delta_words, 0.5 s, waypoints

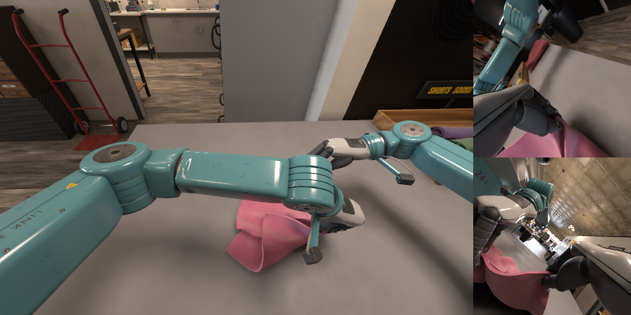R 186 349 325, -61 79 1, -79 -61 2, 0, tips 17 39 126, 22 51 126, 7 48 125. L 204 400 200, -1 98 21, -100 1 -8, 0, tips 15 -37 125, 22 -49 125, 4 -48 125. Base. Head 0 43. Camera 1285, 0 68 73, 100 0 0

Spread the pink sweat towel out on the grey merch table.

R right 0 open 1t501536481i497476487m497489493 L right 2 up 2 open 20t500510499i500482500m500484500 B500500500
